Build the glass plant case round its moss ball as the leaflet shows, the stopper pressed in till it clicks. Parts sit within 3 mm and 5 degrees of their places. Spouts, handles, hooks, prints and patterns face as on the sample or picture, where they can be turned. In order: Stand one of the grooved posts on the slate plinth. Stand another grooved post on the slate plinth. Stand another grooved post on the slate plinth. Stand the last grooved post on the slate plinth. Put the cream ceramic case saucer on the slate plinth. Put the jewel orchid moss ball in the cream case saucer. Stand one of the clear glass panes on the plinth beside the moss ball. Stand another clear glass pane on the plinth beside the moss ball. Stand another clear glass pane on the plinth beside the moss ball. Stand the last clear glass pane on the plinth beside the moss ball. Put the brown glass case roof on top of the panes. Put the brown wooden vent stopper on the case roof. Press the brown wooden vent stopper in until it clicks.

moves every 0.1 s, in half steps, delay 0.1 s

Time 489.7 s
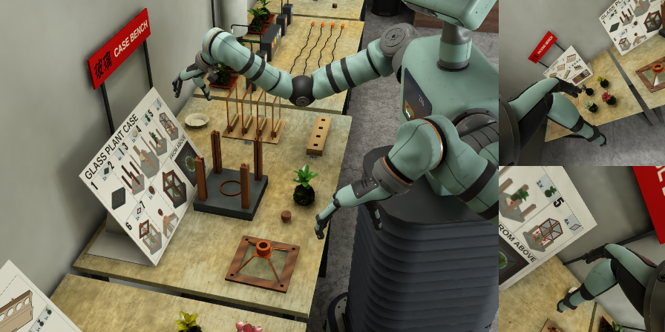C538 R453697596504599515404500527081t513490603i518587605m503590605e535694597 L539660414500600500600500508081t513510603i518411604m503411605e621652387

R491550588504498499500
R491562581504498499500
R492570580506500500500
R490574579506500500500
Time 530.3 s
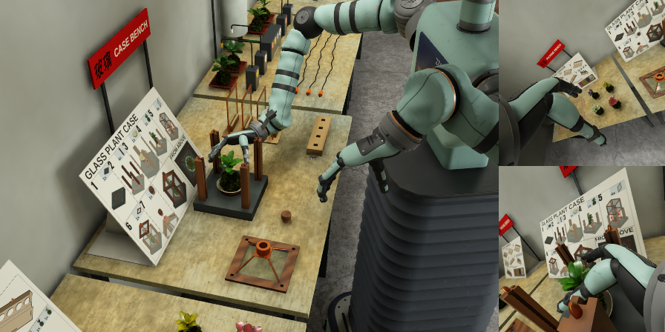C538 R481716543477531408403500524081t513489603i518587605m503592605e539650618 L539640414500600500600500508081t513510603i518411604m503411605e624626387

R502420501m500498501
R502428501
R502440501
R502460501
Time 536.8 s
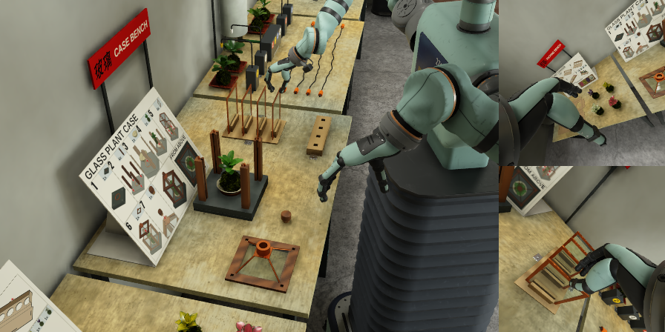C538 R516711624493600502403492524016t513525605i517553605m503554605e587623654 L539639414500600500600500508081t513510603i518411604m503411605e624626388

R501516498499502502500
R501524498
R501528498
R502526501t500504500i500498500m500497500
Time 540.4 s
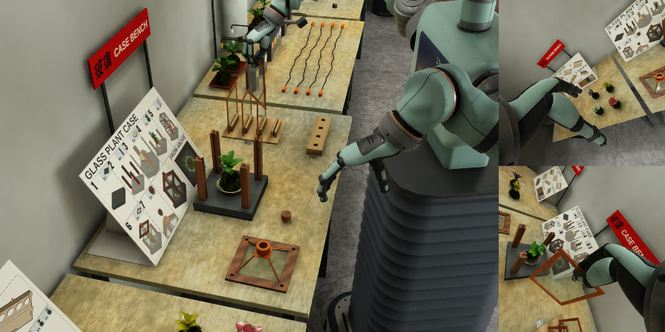C538 R498667582493599492414490450000t514536604i518544605m504544605e574617648 L539640414500600500600500508081t513510603i518411604m503411605e624626387

R463486411496462499500
R462496408497464501500
R461500406497464501500e418526444
R463502405497462501500e419526434
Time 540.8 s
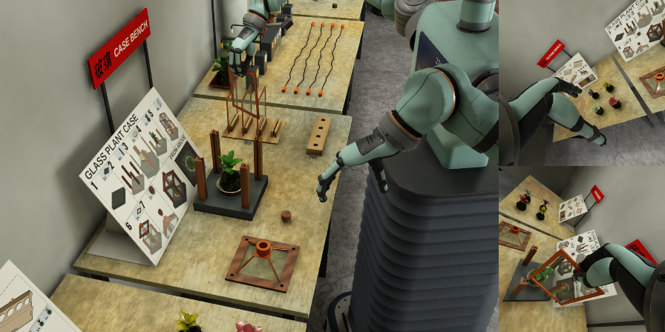C538 R489666561497599488432490427000t514536604i518544605m504544605e555622637 L539640414500600500600500508081t513510603i518411604m503411605e624626387

R463504405497462501500
R462504407497464501500
R462506408497466501500
R464508414497466501500t507542467
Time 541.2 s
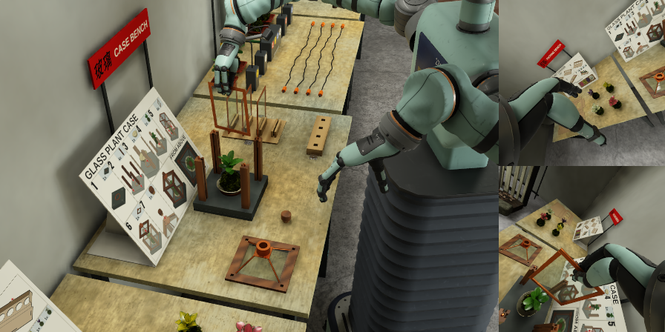C538 R480668539501599487456489411000t514536604i518544605m504544605e538630619 L539640414500600500600500508081t513510603i518411604m503411605e624626387

R471510431497472501500
R480514453500482500500
R491518476500490500500
R498516495
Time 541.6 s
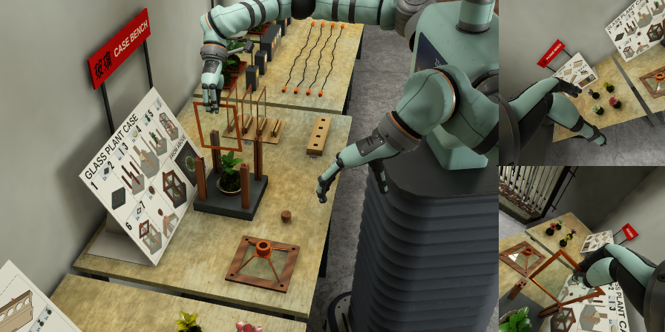C538 R475671527505599486471488405000t513536604i518544605m504544605e532635605 L539640413500600500600500508081t513510603i518411604m503411605e624626387

R501510504
R502504505
hold
R502498501
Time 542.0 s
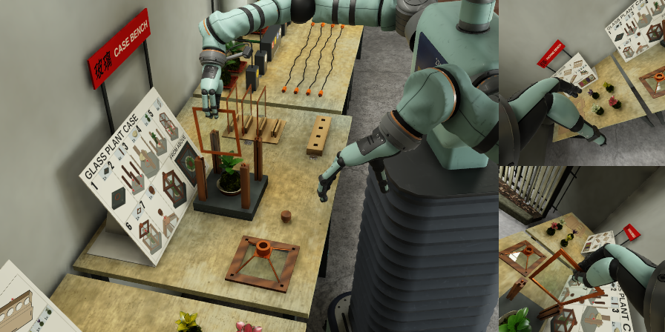C538 R475673527504599486471488405000t513536604i518544605m504544605e532636605 L539639414500600500600500508081t513510603i518411604m503411605e624626387

hold
hold
hold
hold
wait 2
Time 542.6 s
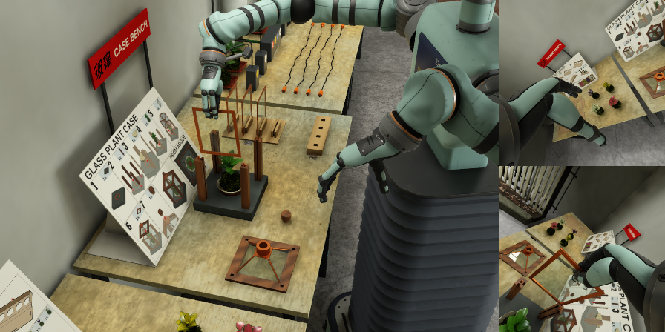C538 R475673527504599486471488405000t513536604i518544605m504544605e531636605 L539640414500600500600500508081t513510603i518411604m503411605e624626387

R504496506
hold
hold
hold
R503502503499498502500
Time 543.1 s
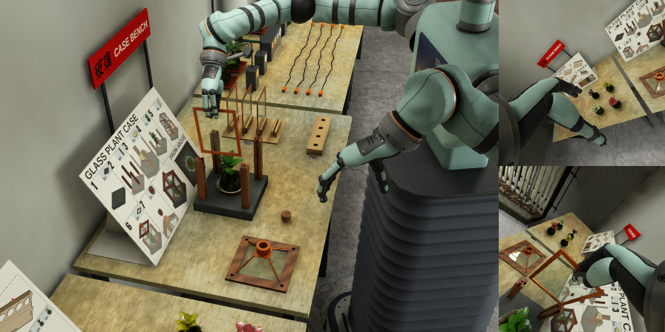C538 R475673528504599486471488405000t513536604i518544605m504544605e532636605 L539640414500600500600500508081t513510603i518411604m503411605e624626387

R505506504
R509510503499496502500
R509514503499494502500
R505514504499496502500
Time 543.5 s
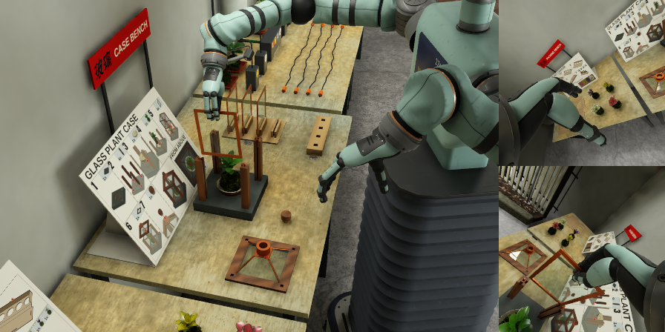C538 R476676528503599486474487404000t513536604i518544605m504544605e532638606 L539640414500600500600500508081t513510603i518411604m503411605e624626387

R503514503
R501510503t507542468i497471479m501482488
R499506504
hold
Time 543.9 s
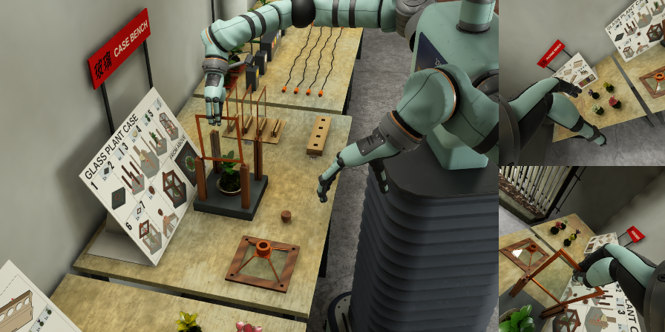C538 R476679528503599486475487404000t513536604i518544605m504544605e532640606 L539640414500600500600500508081t513510603i518411604m503411605e624626387

R501498503
R501496503
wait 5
R503498503
R502502505
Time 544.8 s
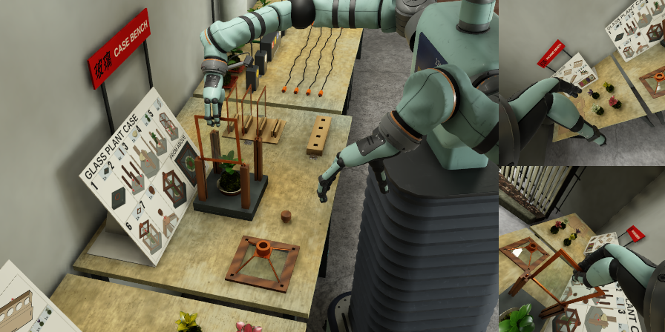C538 R476679528503599486475487404000t513536604i518544605m503544605e532640606 L539640414500600500600500508081t513510603i518411604m503411605e624626387

R502504505
R501504503
R502504501
R503502503
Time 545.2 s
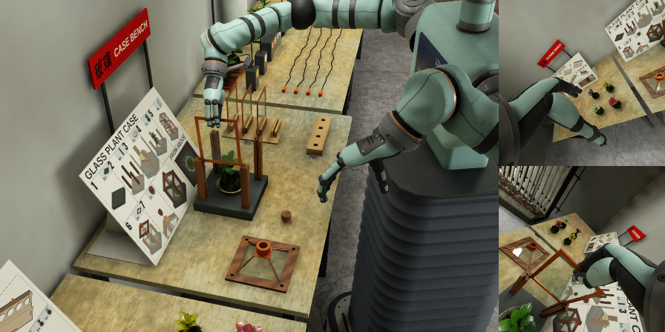C538 R475681528503599486475487404000t513536604i518544605m503544605e532641606 L539640414500600500600500508081t513510603i518411604m503411605e624626387

R503498503
hold
hold
R504500501501498503500
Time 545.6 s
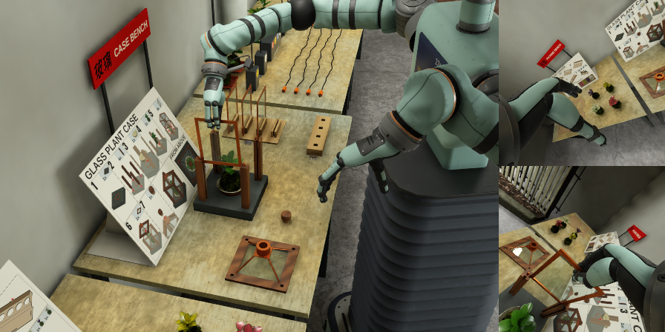C538 R475681528503599486475487404000t513536604i518544605m503544605e532642606 L539640414500600500600500508081t513510603i518411604m503411605e624626387

R506506500503498503500e502496501
R511516499504498506500e501500503
R513526498504498508500e501508503
R511540498504498508500
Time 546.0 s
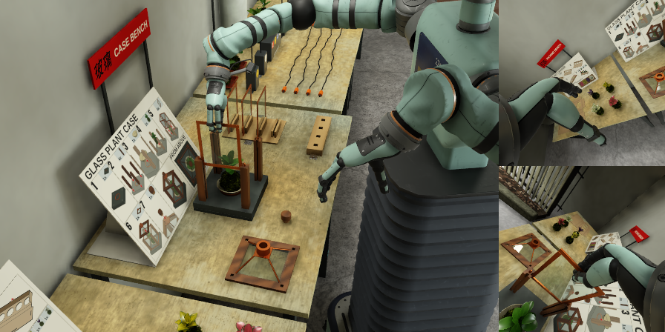C538 R477686528499599489477489403000t513536604i518544605m503544605e533642607 L539640414500600500600500508081t513510603i518411604m503411605e624626387

R506548500
R506558502
R503560503
R501562503
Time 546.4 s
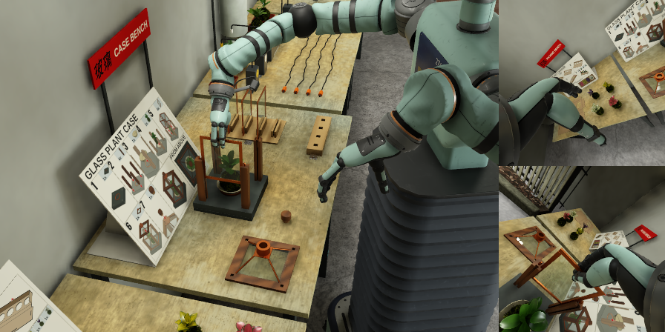C538 R478699527497599490478489403000t513536604i518544605m503544605e534649606 L539640414500600500600500508081t513510603i518411604m503411605e624626387

R501560503
R504548501
R503536503
R503528503
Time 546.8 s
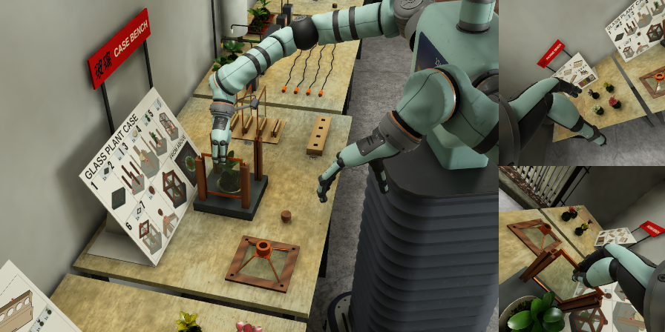C538 R478711527497599490478489403000t513536604i518544605m503544605e535657603 L539640414500600500600500508081t513510603i518411604m503411605e624626387

R501518503
R501510503
R504504501
R504500501
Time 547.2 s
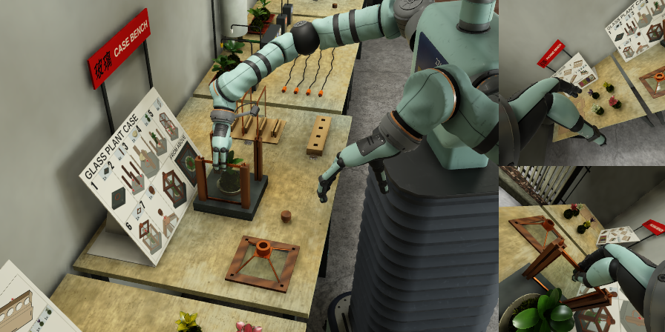C538 R478714527497599490478489403000t513536604i518544605m503544605e535659602 L539640414500600500600500508081t513510603i518411604m503411605e624626387

hold
Rt506541469i497470479
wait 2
R501498503t502524488i498483491m501491495
Rt501500500i501500500m500499500
Rt500499500i500501500m500501500
Rt500499500i499502500m500502500
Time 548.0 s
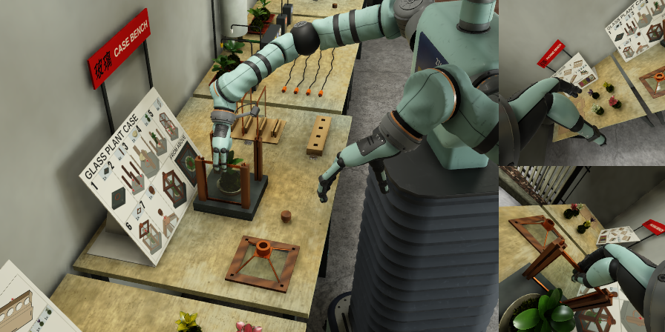C538 R478714527497599490478489403000t514533605i519546605m503545606e535659602 L539640414500600500600500508081t513510603i518411604m503411605e624626387

Rt500499499m500502499
Rt500498500i500502500m500503500
Rt500493500i500507500m500506500
Rt499493500
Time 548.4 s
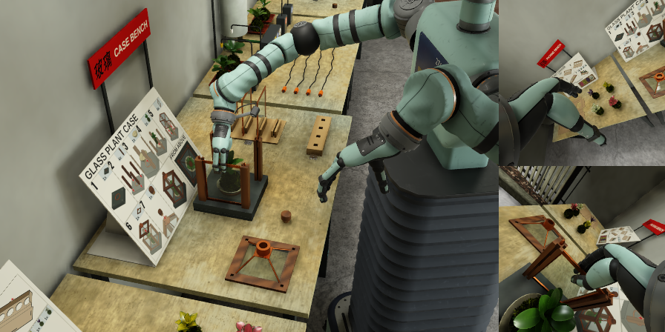C538 R478715528497599490478489403006t513531604i518549605m503549605e535659602 L539640414500600500600500508081t513510603i518411604m503411605e624626387

Rt499495500i500504500
Rt499498500i500501500m500501500
R501494503i500499500
R501490503
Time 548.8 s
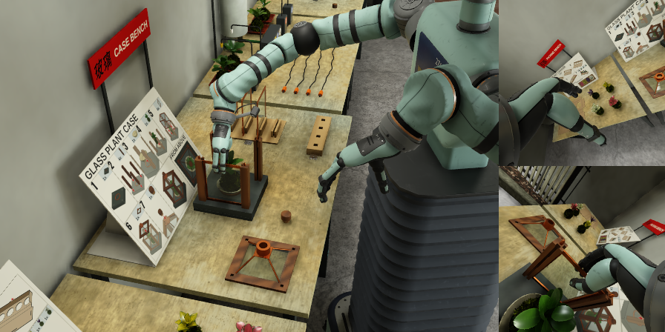C538 R478714528497599490478489403014t512526604i518553605m503552605e535659602 L539640414500600500600500508081t513510603i518411604m503411605e624626387

R503480503
R503464503500502500500
R505456510500506500500t500499500i500501500m500501500e497466520
R509456524500512500500
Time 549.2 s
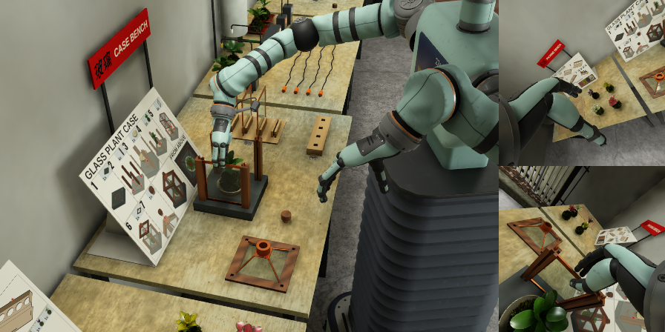C538 R478708528497599490475489404014t512526604i518552605m503552605e535654605 L539640414500600500600500508081t513510603i518411604m503411605e624626387

R513462541500520500500
R516472556500528500500
R518478565500532500500
R519482568501534498500
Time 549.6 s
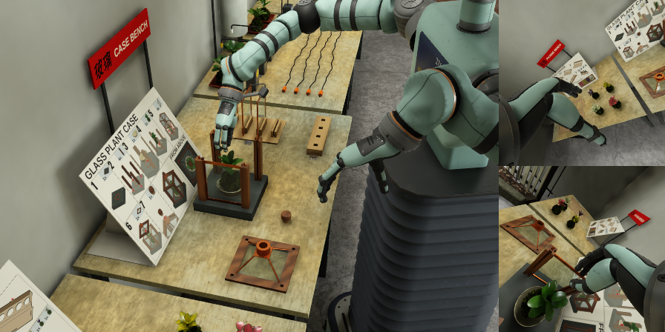C538 R481702539494599491457489411016t512525604i518553605m503553605e539646619 L539640414500600500600500508081t513510603i518411604m503411605e624626387

R521484569501536498500
R522486571500536500500
R523488576501536498500
R522492582501536498500
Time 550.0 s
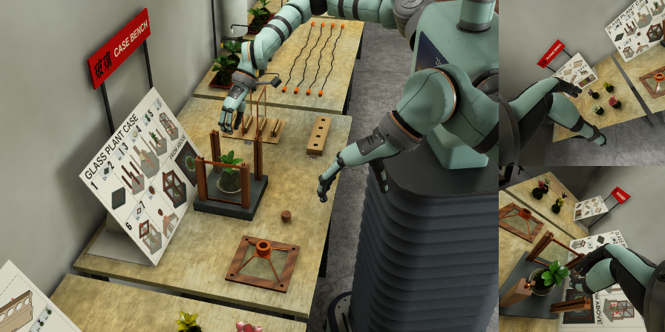C538 R485699555492599493433490426016t512525604i518553605m503553605e548639632 L539640414500600500600500508081t513510603i518411604m503411605e624626387

R525496587501536498500
R526498589501536498500
R526498591501536498500
R526498589500536500500
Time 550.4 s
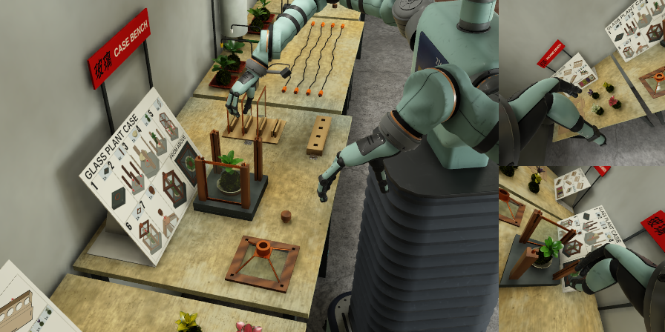C538 R491699575492600496415491447016t512525604i518553605m503553605e560635643 L539639414500600500600500508081t513510603i518411604m503411605e624626387

R525502587500536500500
R524506584501534498500
R522508582501534498500
R521510579501536498500
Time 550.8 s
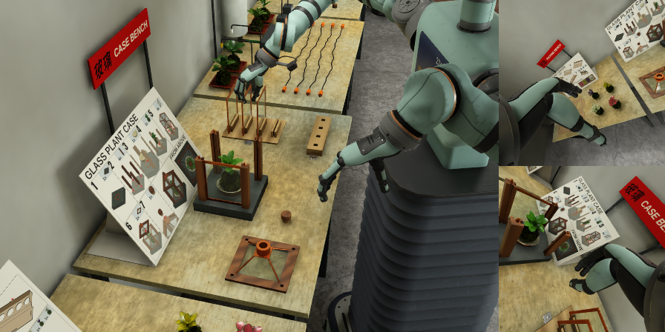C538 R496700595491600498404491472016t512525604i518553605m503553605e572632649 L539639414500600500600500508081t513510603i518411604m503411605e624626387

R522512577500536500500
R522514577500536500500
R522512577501536498500
R522512577501536498500
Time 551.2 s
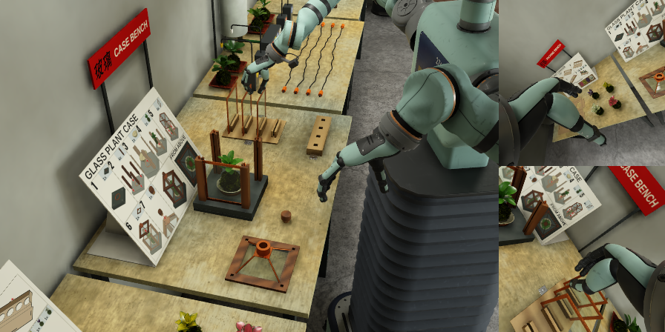C538 R500704612492600500400492500016t512525604i518553605m503553605e580629652 L539639414500600500600500508081t513510603i518411604m503411605e624626387

R522514571500534500500
R519518562500530500500
R512520544501522498500
R508522526503512499500
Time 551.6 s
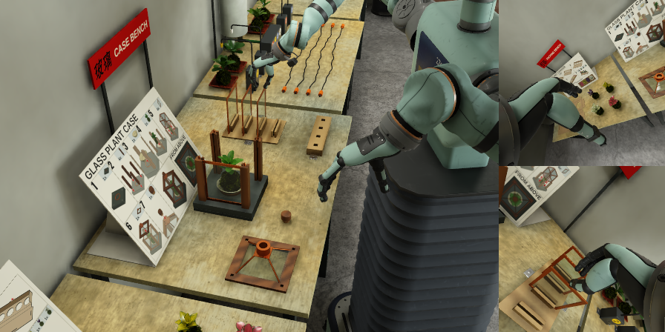C538 R504708626492600502403492522016t512525604i518553605m503553605e584627653 L539639414500600500600500508081t513510603i518411604m503411605e624626387

R505518510502504501500
R501510503
R502504501
hold
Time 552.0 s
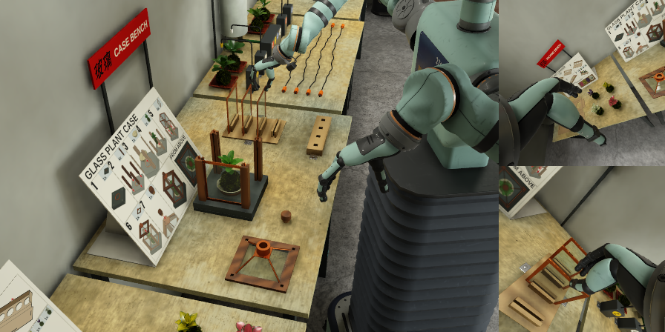C538 R504712627492600502403492524016t512525604i518553605m503553605e584629654 L539640414500600500600500508081t513510603i518411604m503411605e624626387

hold
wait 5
R501496498
hold
R501496498
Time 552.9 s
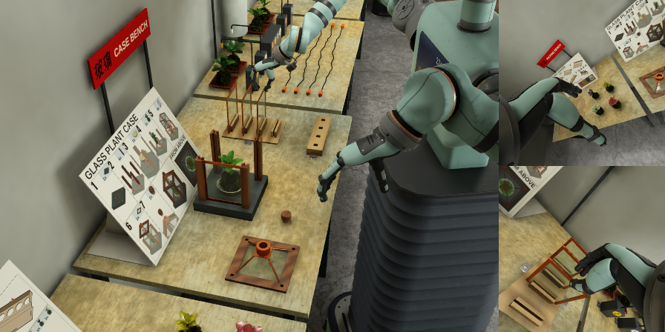C538 R504712627492600502403492524016t512525604i518553605m503553605e584629653 L539639414500600500600500508081t513510603i518411604m503411605e624626387

hold
hold
R502500501
R502506501
R502516501498502499500
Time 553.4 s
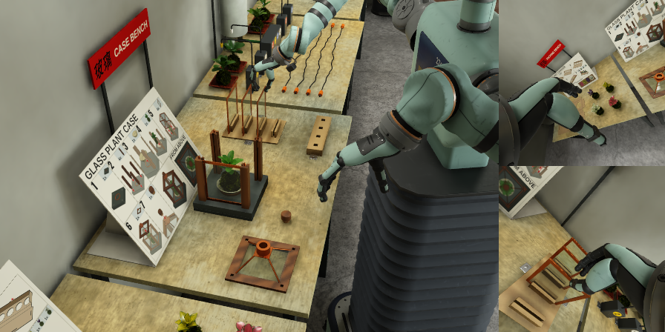C538 R504712627492600503403492524016t512525604i518553605m503553605e583630653 L539639414500600500600500508081t513510603i518411604m503411605e624626387

R500526500e490516499
R500530500e488516498
R502526501t500503500i500498500m500497500
R502516501t500505500i500495500m500495500
